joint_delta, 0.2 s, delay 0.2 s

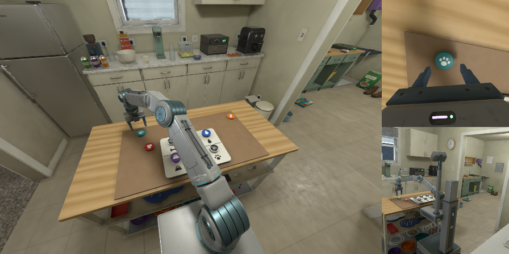R joints -10 58 31 52 -26 76 20, 684 265 77, -1 0 -100, 25 -97 0, 74. Torso joints 415. Base. Camera 2 126 651, 69 -22 -69, -30 -95 0

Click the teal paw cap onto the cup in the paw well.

R497510494508498476514500 B500500500
